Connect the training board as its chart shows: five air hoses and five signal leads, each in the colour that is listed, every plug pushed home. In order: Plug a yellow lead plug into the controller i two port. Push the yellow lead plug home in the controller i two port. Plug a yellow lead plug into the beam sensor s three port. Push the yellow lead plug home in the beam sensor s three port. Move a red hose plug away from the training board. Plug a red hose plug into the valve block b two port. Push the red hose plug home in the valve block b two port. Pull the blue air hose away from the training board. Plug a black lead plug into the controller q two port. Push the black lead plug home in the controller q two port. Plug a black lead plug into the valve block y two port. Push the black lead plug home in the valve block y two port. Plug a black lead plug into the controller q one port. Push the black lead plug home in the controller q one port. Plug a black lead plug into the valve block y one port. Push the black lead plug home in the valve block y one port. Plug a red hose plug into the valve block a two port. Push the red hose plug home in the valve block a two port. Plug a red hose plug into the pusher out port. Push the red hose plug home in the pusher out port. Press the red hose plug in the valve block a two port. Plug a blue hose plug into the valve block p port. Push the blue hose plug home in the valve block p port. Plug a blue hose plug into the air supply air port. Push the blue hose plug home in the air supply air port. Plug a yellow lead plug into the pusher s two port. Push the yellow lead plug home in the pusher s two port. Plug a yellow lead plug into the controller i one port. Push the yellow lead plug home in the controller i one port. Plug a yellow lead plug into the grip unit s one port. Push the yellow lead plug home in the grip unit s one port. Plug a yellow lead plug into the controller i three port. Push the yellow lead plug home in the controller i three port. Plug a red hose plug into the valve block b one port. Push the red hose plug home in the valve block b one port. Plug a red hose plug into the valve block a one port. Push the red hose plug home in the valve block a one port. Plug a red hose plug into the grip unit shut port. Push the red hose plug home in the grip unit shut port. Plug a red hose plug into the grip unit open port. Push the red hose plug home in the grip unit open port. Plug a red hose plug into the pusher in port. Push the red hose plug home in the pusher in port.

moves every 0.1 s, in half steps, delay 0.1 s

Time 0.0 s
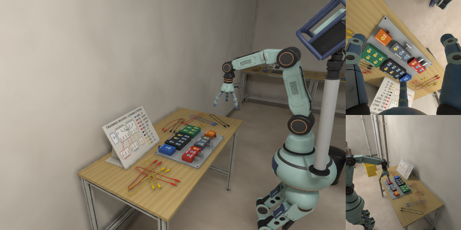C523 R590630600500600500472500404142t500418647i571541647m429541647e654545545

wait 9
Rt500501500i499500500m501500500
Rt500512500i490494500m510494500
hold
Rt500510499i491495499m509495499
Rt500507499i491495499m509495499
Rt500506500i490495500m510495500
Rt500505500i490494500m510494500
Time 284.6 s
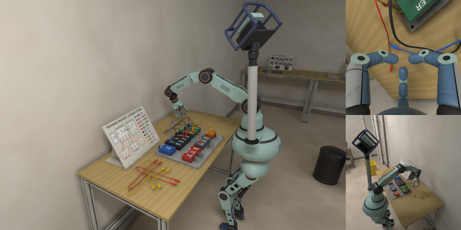C523 R524688683548587508413546516022t500481633i517509632m484509632e561593643

R529548528485472488500
R521568521484468486500
R516566514486472486500
R507534507493486493500
hold
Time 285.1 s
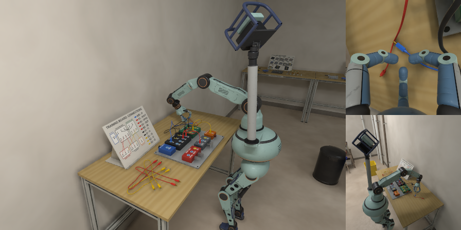C523 R531703690556582510419557486022t500481633i517509632m484509632e558604647

hold
R500500498
hold
hold
hold
R514506502
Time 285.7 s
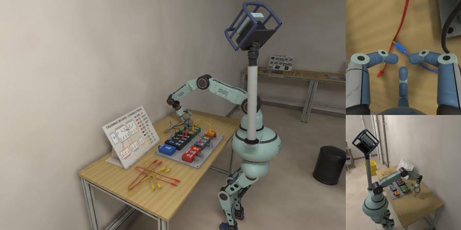C523 R531703690556582510419557486022t500481633i517509632m484509632e559604647

R526514503500500498500
R532520504
R530524502500498498500
R520520501
R512516502500500498500
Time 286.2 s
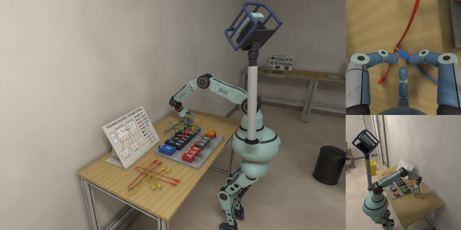C523 R538708691557581511420558485022t500481633i517509632m484509632e560603648

R508516503
R506518501
R504512501
Ri500501501
Rm500502501
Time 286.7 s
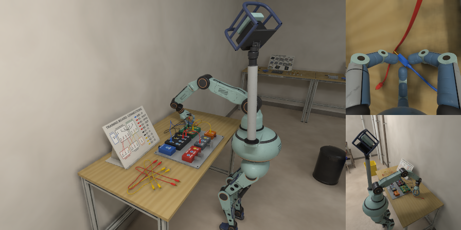C523 R539710691557581511420558485021t500481633i517508632m484508632e560604649

Ri500502502
Rt500505500i496499501m504499501
R504506501
R504504501t500505500i495499500m504499500
R504504501t500504500i495499500m504499500
R504506501t500501499i497500499m503500499
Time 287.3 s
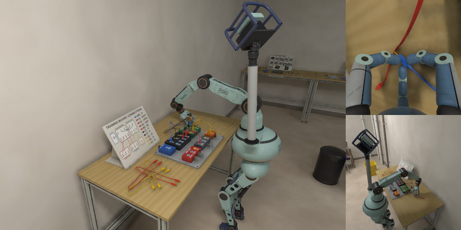C523 R539711691557581511420558485011t500487633i513506632m487506632e560604649

R502506500t500503498i495498497m505498497
R502508500i496499497
Rt500503498i495499497m506498497
Ri494499497m507498497
Rt500503499i493498496m507498496
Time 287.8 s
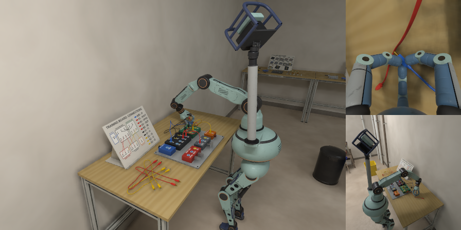C523 R539711691557581511420558485009t500489631i512505632m488505632e560604649

R504502501i492498496m508498496
R504496501
R502486500i492498495m508498495
R500468500
R500456498i492499495m508499495
